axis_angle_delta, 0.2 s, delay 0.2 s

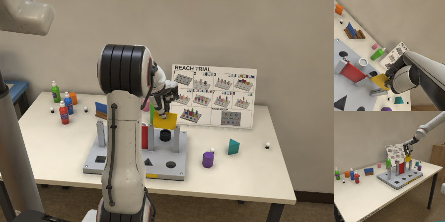R 656 96 989, 13 -18 -97, 97 22 9, 0, tips 19 53 176, 32 71 178, 7 72 178, -14 61 79, -31 60 72. Base. Camera -397 -233 1736, 80 24 -56, 30 -95 2

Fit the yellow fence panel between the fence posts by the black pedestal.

position: -0.2 0.6 -0.9; rotation: -0.98 -0.20 -0.01 4.0; thumb: 0.8 3.4 -1.4; index: -0.4 -1.7 -0.7; middle: 0.0 -1.8 -1.1; ring: -0.1 0.0 0.0; little: 0.1 0.0 0.0
base: 0.0 0.0 0.0
